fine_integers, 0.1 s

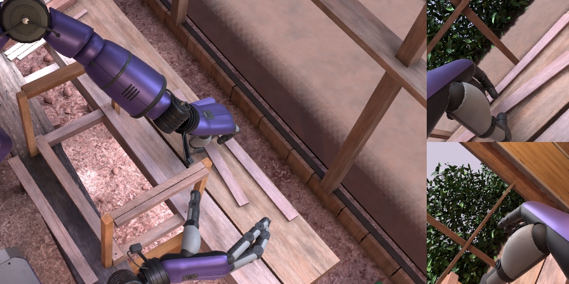R 784 -315 256, 87 50 -1, 50 -86 4, 168, tips 26 -19 216, 37 182 218, 7 183 219, -22 184 213, -49 181 180. L 980 -15 28, 10 11 -99, -98 15 -9, 26, tips 29 -45 196, 29 -119 197, 11 -76 130, -17 -70 116, -37 -68 104. Camera 176 -742 1644, 42 37 -83, 79 -59 13
78364,-31501,25630,-19354,-5649,-19467,16800,2621,-1852,21619,3685,18234,21832,697,18310,21929,-2190,18380,21281,-4906,18074,18002,98038,-1531,2823,-19517,22630,259,2635,2884,-4488,19581,2903,-11873,19738,1111,-7612,12973,-1702,-7026,11556,-3713,-6808,10429

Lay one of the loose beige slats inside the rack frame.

78366,-31485,25617,-19363,-5652,-19478,16800,2614,-1849,21619,3689,18233,21832,692,18310,21929,-2195,18379,21282,-4908,18072,18004,97992,-1462,2845,-19560,22658,406,2621,2907,-4417,19563,2899,-11863,19730,1034,-7620,12944,-1712,-7024,11564,-3660,-6819,10369
